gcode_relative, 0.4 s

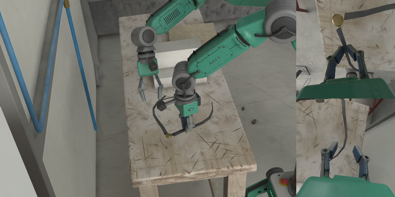R 667 -13 141, 0 50 -86, 100 0 -1, 45. L 563 131 109, 0 0 -100, 31 -95 0, 10. Camera 695 1196 1147, -1 -77 -64, -99 9 -9

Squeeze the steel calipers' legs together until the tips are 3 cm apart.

T1 G91 G1 X0.1 Y2.8 Z-2.8 A0.0 B0.1 C0.1 S44.6
T2 G91 G1 X-0.3 Y-1.3 Z0.2 A0.0 B0.0 C0.0 S0.4
